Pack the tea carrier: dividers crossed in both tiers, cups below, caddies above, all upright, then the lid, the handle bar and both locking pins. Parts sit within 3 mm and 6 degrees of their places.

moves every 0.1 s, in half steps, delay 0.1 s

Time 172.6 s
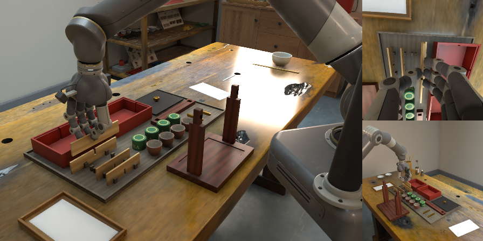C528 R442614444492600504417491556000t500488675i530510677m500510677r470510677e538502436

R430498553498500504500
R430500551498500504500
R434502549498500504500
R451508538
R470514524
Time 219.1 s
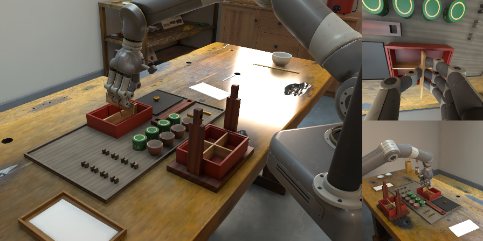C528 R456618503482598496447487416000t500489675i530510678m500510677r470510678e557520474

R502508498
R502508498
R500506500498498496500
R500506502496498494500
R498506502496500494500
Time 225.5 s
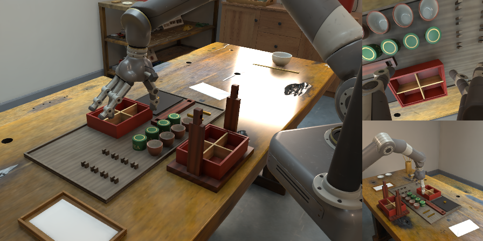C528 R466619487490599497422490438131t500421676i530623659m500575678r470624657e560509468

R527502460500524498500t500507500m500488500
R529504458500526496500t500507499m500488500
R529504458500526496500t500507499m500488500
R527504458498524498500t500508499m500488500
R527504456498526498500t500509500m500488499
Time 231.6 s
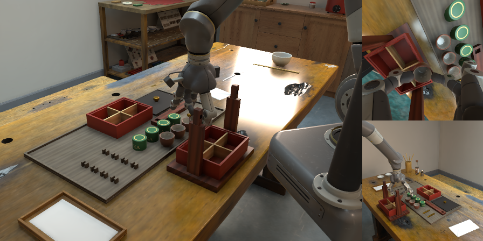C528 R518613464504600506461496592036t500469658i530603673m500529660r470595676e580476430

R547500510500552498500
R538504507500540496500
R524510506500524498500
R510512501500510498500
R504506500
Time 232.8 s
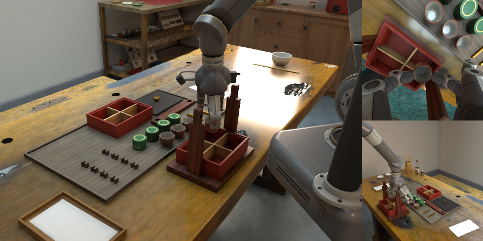C528 R528616466508600503498497600036t500469658i530603673m500529660r470595676e582475428

R500540500
R500538500
R500530500
R500520500
R500512498
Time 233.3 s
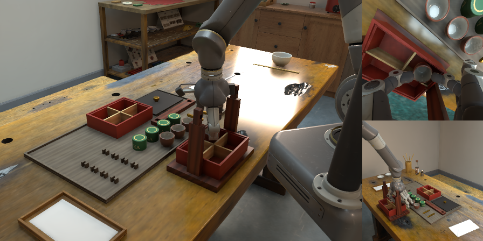C528 R528626466508600503498497600036t500469658i530603673m500529660r470595676e576479435

R500508498
R500506500t500504498i500503498m500494498
Rt500501500i500501500m500499500
Rt500498500m500502500
Rt500497500m500503500
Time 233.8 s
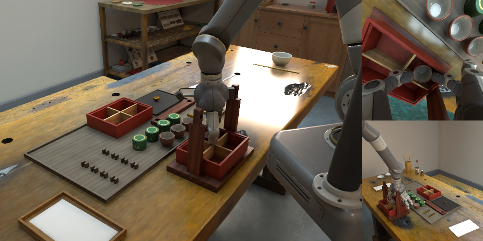C528 R528627466508600503498497600036t500469658i530602674m500529660r470595676e575479436

Rt500496500m500504500
Ri500509494r500512494
Ri500513491r500517491
Rr500517490
R500496500i500511492r500514490
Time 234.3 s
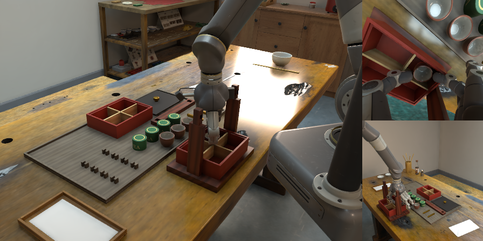C528 R528627466508600504498497600044t500466658i530610669m500533661r470604672e575479436

R500490500i500510492r500511491
R500484500i500508493r500511491
R500476500i500505495
R500476500r500505496
Ri500505496
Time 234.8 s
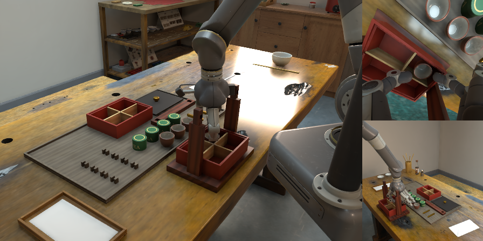C528 R528623466508600504498496600044t500465658i530621661m500533661r470623658e578478433

Ri500503497
hold
Ri500504496
R500496502500502500500i500503497
R496490504500508502500i500503497
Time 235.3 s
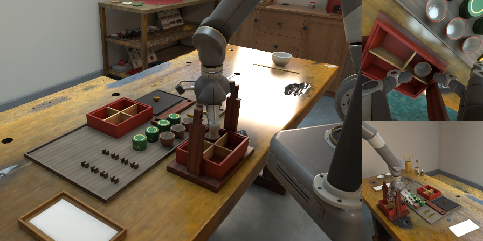C528 R528622466508600504498497600044t500465658i530619662m500533661r470625657e578478433

R485490511500520502500i500503497e501502508
R472496520500536502500i500503497
R464504527500550502500i500503497
R458504529502558504500i500503497
R456502531502560504500
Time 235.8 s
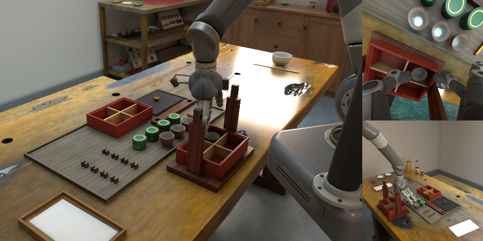C528 R521621471507600501530497595044t500465658i530617664m500533661r470625657e574480437

R455502533502562504500i500505496
R455504533504562504500i500506495
R456502531504560502500
R458500531504558502500i500505496
R460502529504554502500i500505496
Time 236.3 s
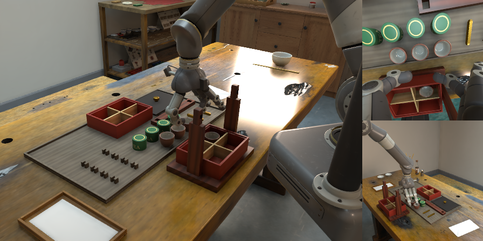C528 R510622479505600500575496566044t500465658i530619662m500533661r470625657e567484440

R470508522504540502500i500505496
R483518513504522502500i500503497
R492518505502510502500
R498510500
R500502500
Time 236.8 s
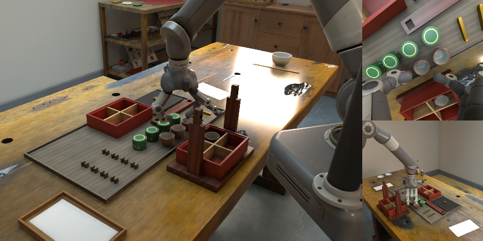C528 R503625484503600501592496538044t500465658i530624658m500533661r470625657e560489442

R502500500500500500500
hold
R500502500
R500508500
R500518500
R500526500
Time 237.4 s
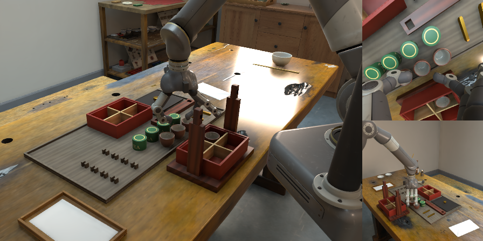C528 R503626484503600501592496538044t500465658i530624657m500533661r470625657e560489442

R500526500
R500520500
R502514500e499506510
R502508500
R500504500
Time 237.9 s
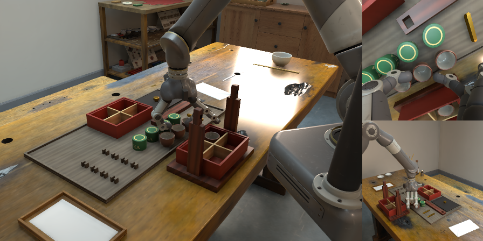C528 R503632484504600501592496538044t500465658i530624657m500533661r470625657e557492445

hold
hold
R500500500t500506500m500495500
Rt500507500
Rm500494500
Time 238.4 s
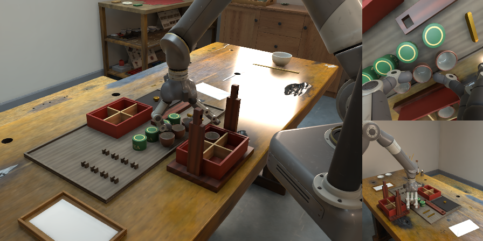C528 R503633484503600501592496538040t500467658i530624657m500531660r470625657e557492445

Rt500500499m500499499
Rt500502498i500498502m500493497r500498502
Rt500505497i500493506m500489495r500493506
Rt500507497m500487495
Ri500492506r500492506
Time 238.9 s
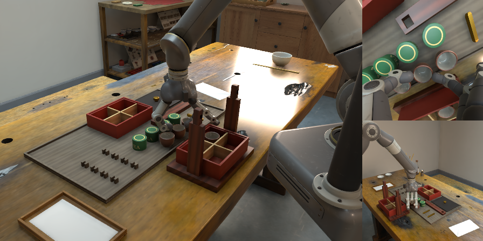C528 R503633484503600501592496538038t500468658i530621660m500530660r470621660e557492445

Rt500508497i500492506m500487495r500492506
Ri500492506r500492506
Ri500492505r500492505
R500498500i500492505r500492505
R500484500i500492505r500492505
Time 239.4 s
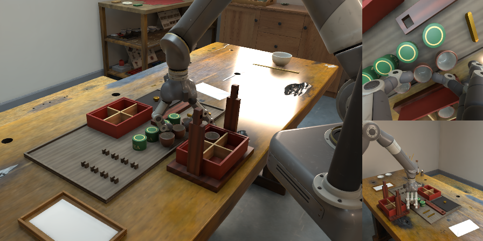C528 R503633484503600501592496538038t500468658i530609669m500530660r470609669e557492445

R500466500i500492505r500492505
R496442494502492500500i500492504r500492504
R493430483504486502500
R503440458504500502500
R519458433504520500500i500496501r500496502
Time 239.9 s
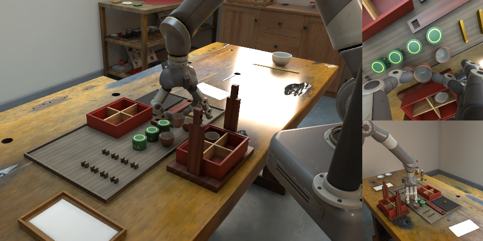C528 R502620481502600503590497543038t500468659i530598675m500530660r470598675e562486440

R530472420502532500500
R532482416502538500500
R536486418502542500500
R540486421500538498500
R555488436500524498500
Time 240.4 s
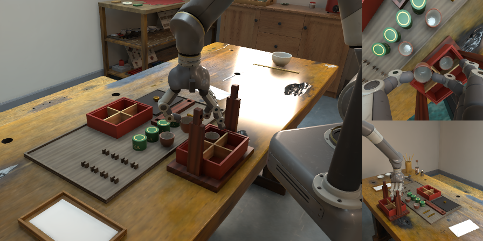C528 R512613457503600505600497507038t500468659i530594676m500530660r470595677e574475420

R570490455502508500500
R581494486502486500500
R587498510500468498500
R586502524500462498500
R578504526502462500500
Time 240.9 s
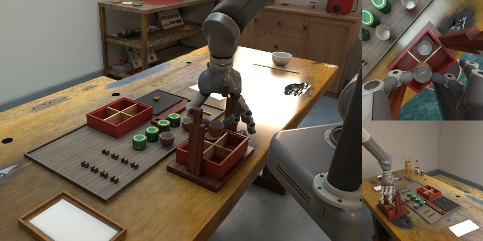C528 R534612454501600508597497522038t500468659i530594676m500530660r470595677e589471411

R555514518502474500500
R527522510500486498500
R508516505
hold
hold
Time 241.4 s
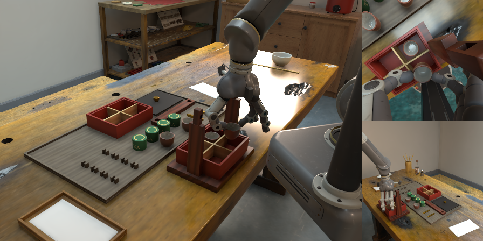C528 R542615457500600508593497536038t500468659i530594676m500530660r470595677e591470411

hold
hold
hold
R502504500
R500512500502500500500
R500526500
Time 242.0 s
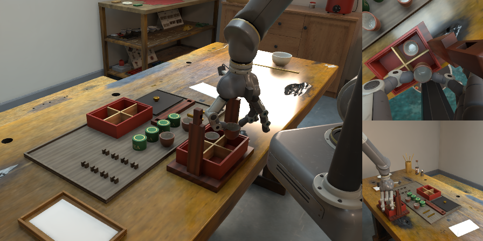C528 R542615457501600508593496536038t500468659i530594676m500530660r470595677e591470411

R500538500
R500538500
R500532500
R502524500
R502518500
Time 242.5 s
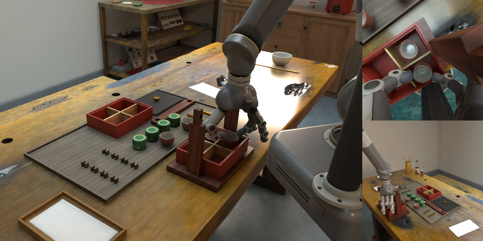C528 R542625457501600509593496536038t500468659i530594676m500530660r470595677e583473418

R500510500
R500506500t500506497m500490496
R500504500t500502499m500497499
Rt500499500m500501500
Rt500498500m500502500
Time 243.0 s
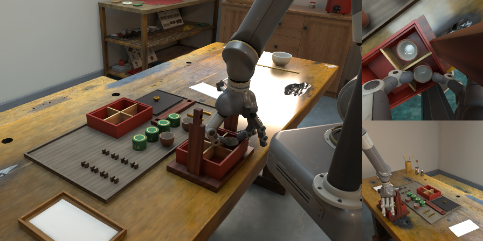C528 R542627457501600509593496535038t500468658i530594676m500530660r470595677e581473420

Rt500496500m500503500
Ri500507497r500507497
Rt500498500i500515492r500517491
Ri500522488r500521487
R500498500i500519488r500519487
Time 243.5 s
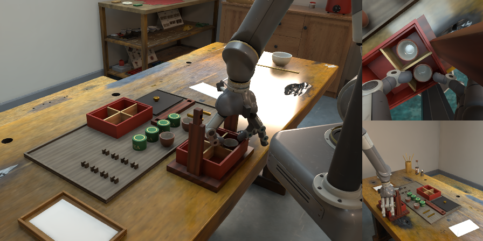C528 R542627457501600509593496535044t500465658i530600673m500533661r470601674e581473420

R500494500i500515489r500513491
R500488500i500509493r500509492
R500478500i500506495r500505495
R500474500i500503497r500503497
R500482500r500503497
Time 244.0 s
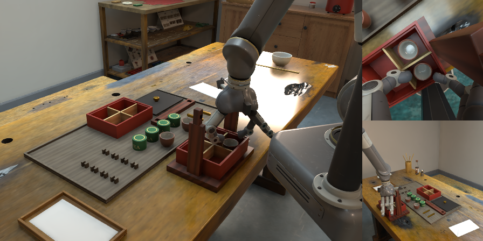C528 R542624457500600509593496535045t500465658i530623658m500533661r470619662e585472416

Ri500501499r500503497
Rr500503497
Rr500503497
R500498498r500503497
R492490495498504500500r500503497
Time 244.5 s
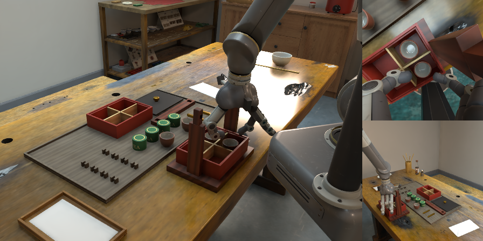C528 R542622457500600509593496535045t500465658i530625657m500533661r470618663e585472416

R480480493498512500500
R453470482498528500500r500505496
R424466474498540500500
R403472481496532500500
R394480494494514500500r500505496
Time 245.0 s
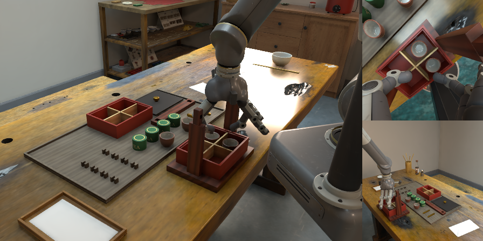C528 R532616453502600508599497516045t500465658i530625657m500533661r470618663e584472414

R391490514496490500500r500505496
R397500531496470500500
R420506546496454500500
R450508558498442502500r500502498
R485506563498438502500
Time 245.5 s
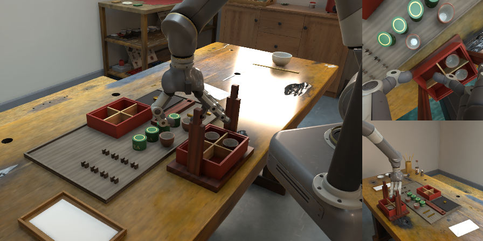C528 R504614458504600504595495530045t500465658i530625657m500533661r470623659e568478424

R511506563498440502500e509510543
R521508566500440502500r500503497e517508543
R523510566500440500500
R521508564500440500500
R519508564500440500500
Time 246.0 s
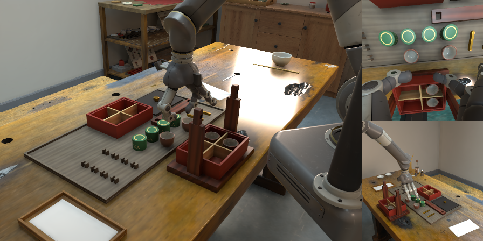C528 R505616476501600503562497578045t500465658i530625657m500533661r470623659e568482436

R521508564500440500500
R519508564500440498500
R518516555500446498500
R515522547500456500500
R510530529500472500500
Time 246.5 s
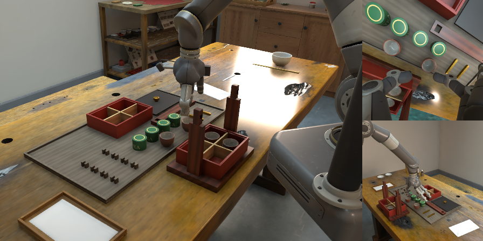C528 R511620494500600503505497600045t500465658i530625657m500533661r470622659e572487449

R505532512502488500500
R502522504
hold
hold
hold
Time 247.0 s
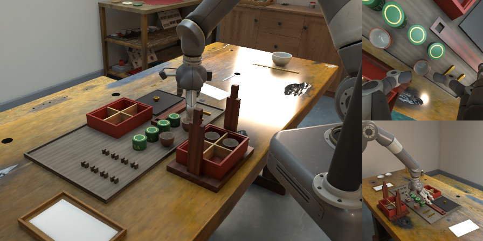C528 R512625497500600504496496600045t500465658i530625657m500533661r470622659e571489452

R498506498
R498512498
R500522500
R500528500
R500524500
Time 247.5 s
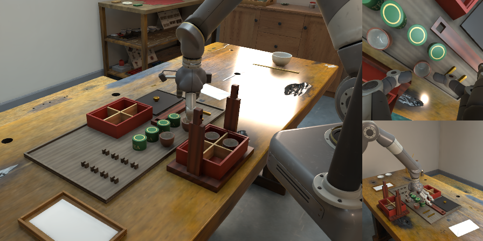C528 R511628497500600504496496600045t500465658i530625657m500533661r470622659e570490453

R500516500
R500510500
R500506500
R500504500
hold
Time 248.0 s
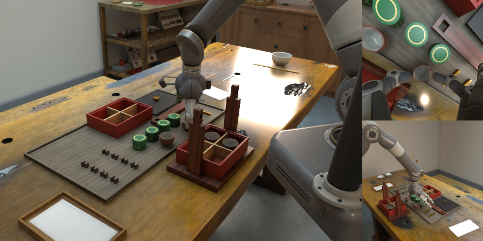C528 R511633497500600504496496600045t500465658i530625657m500533661r470622659e568492455

hold
Rt500502499m500495499r500502498
Rt500503499m500494499
Rt500505500
Rt500506500m500495500r500503497
Rt500502499m500498499
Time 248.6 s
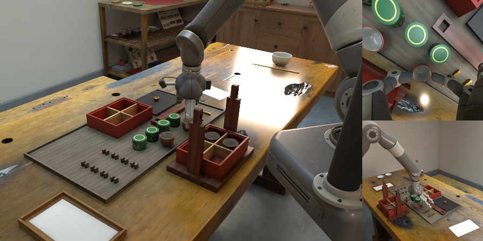C528 R511633497500600504496496600039t500467658i530625657m500529660r470621660e568493455

Rt500504498i500496504m500492497r500501499
Rt500506497i500493506m500487494r500497503
Rt500507497i500493506m500487494r500493505
Rt500508497i500492506m500486494r500492506
Ri500492506r500492506
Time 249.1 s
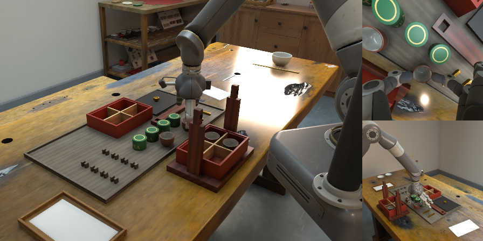C528 R511633497500600504496496600038t500468658i530618662m500529660r470616665e568493455

Ri500492506r500492505
Ri500492505r500492505
Ri500492505r500495503
R500498500i500492505r500494503
R500484500i500492505r500494503
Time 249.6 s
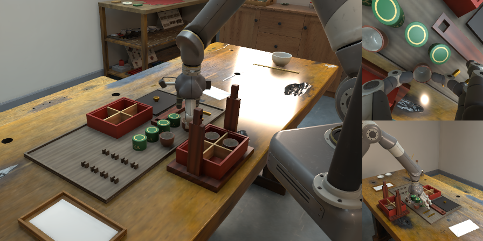C528 R511633497500600504496496600038t500468658i530605671m500529660r470605672e568493455

R500462500
R500436496500496500500r500495503
R503418492500490500500r500495502
R504426478500476500500
R505448464498460502500
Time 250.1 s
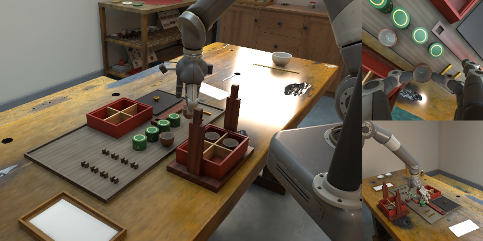C528 R512616495499600504487496599038t500468658i530600675m500529660r470596676e575485447

R505476454498448502500r500498501
R506494448498440502500
R506500444498438502500e525490492
R506500446498440502500
R506500448498440502500
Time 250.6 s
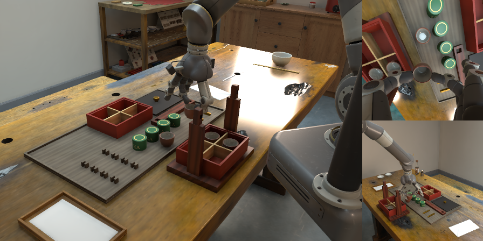C528 R513613482495600502441496580038t500468658i530600675m500529660r470594677e581481442

R506500446496440500500
R506500446496438500500
R506500446498438502500
R506500446498440502500
R506500446496440500500
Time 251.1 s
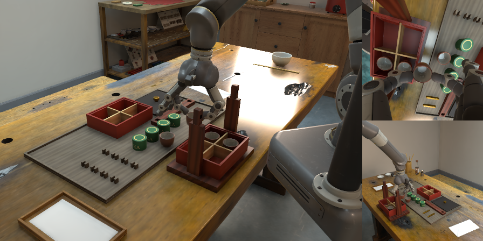C528 R515613467495600497406496533038t500468658i530600675m500529660r470594677e586478439

R506500448496440500500
R506500448496440500500
R504498450496444500500
R503502456498450498500
R502508470498466498500
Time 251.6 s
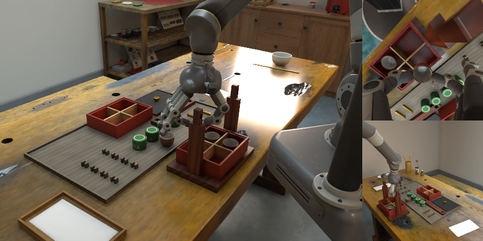C528 R516613451499600492404497472038t500468658i530600675m500529660r470594677e588477438

R501512482498482500500
R500510494
hold
R500500500
hold
hold
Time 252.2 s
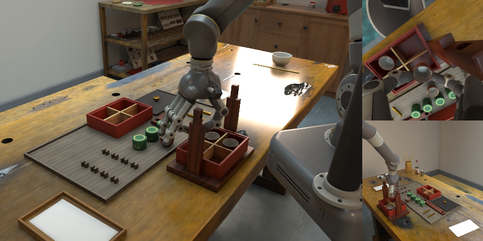C528 R516615449499600491407496465038t500468658i530600675m500529660r470594677e587478439

R502504500
R502510502
R500526502e492514525
R500538500
R500540500
R500534500
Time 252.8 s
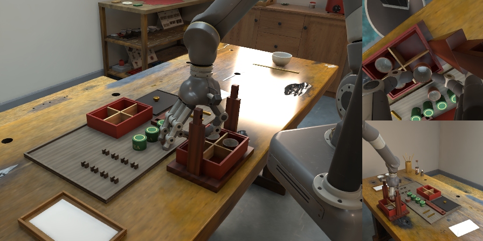C528 R516620449500600491406496465038t500468658i530600675m500529660r470594677e585481444

R500524500
R500516500
R502510500
R502506500t500506497m500490496
R500504500500498500500t500502499m500496499
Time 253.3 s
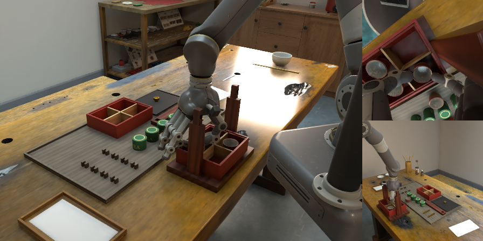C528 R516627449500600491406496465038t500468658i530600675m500529660r470594677e582484448

Rt500499500m500501500
Rt500498500m500502500
Rt500496500m500504500
Rt500497500i500506497r500507497
Ri500514491r500517491
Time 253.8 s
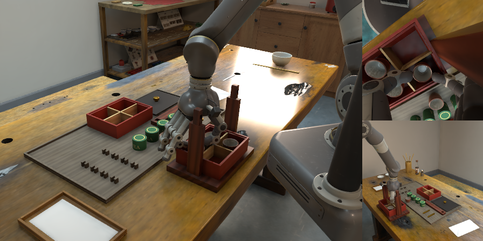C528 R516627449500600491407497464041t500466658i530600675m500531661r470594677e581484448

Ri500518488r500517491
R500498500i500515489r500516490
R500494500r500511492
R500488500t500501500i500505496r500507494
R500478500i500504496r500507494
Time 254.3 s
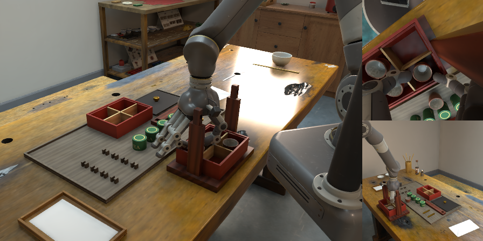C528 R516626449500600491407496464045t500464658i530619662m500533661r470616664e582483448

R500472500i500504496r500506495
R502482500r500505495
Ri500505496r500503497
Ri500505496r500502498
hold
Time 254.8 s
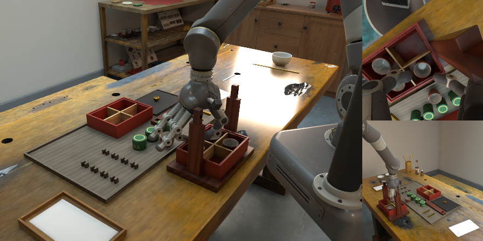C528 R517622449500600491407496464045t500465658i530619662m500533661r470623658e584481445

R498498500i500504497
R496494504500496500500
R491490509502488500500
R478494522502472502500
R463500535502454502500
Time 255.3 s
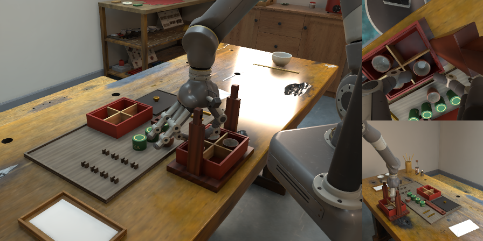C528 R515621450500600492408497460045t500465658i530624658m500533661r470624657e584482445

R455504545504444502500
R450504548506440502500
R450502548504438504500
R452502549504438504500
R455504545504442504500
